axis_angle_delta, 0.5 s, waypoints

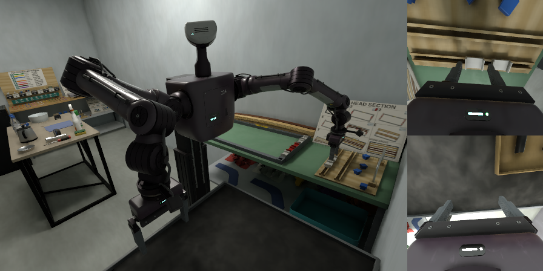R 387 -476 1042, 0 0 -100, 0 -100 0, 110. L 491 493 854, 0 0 -100, 2 -100 0, 60. Base. Camera 732 -625 1441, -69 60 -40, 68 72 -9

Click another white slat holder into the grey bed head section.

right position: 0.0 0.0 0.0
left position: 0.0 0.1 -1.7; rotation: 0.90 -0.43 -0.11 0.4; gripper: 2.0
base: 0.0 0.0 0.0
